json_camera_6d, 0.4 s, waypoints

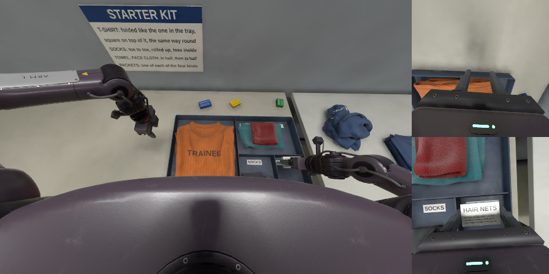R 402 115 635, 0 12 99, 100 1 0, 84. L -236 -30 623, -1 38 92, 3 -92 38, 44. Base. Head 0 63. Camera 693, 0 -45 -89
{"right": {"position": [0.402, 0.115, 0.635], "rotation": [0.009, -0.993, 0.116, 1.000, 0.008, -0.002], "gripper": 0.084}, "left": {"position": [-0.236, -0.030, 0.623], "rotation": [-1.000, -0.027, 0.003, 0.026, -0.924, 0.381], "gripper": 0.044}, "base": [0.000, 0.000, 0.000], "head": [-0.001, 1.100]}

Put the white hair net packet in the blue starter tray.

{"right": {"position": [0.403, 0.121, 0.661], "rotation": [0.008, -0.993, 0.116, 1.000, 0.008, -0.002], "gripper": 0.083}, "left": {"position": [-0.236, -0.030, 0.624], "rotation": [-1.000, -0.027, 0.003, 0.027, -0.924, 0.381], "gripper": 0.044}, "base": [0.000, 0.000, 0.000], "head": [0.001, 1.099]}
